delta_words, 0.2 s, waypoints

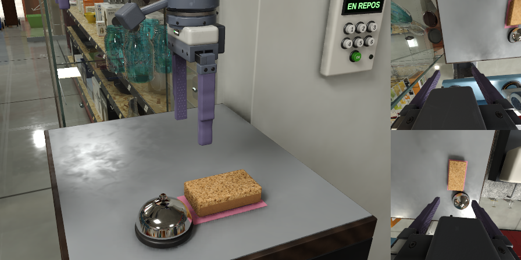R -4 219 492, 1 100 0, 38 0 -92, 80. L -250 81 749, 0 100 0, 39 0 -92, 80. Camera 370, 0 42 91, 100 0 0

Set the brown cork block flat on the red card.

R left 1 near 1 tipaway 0 L right 0
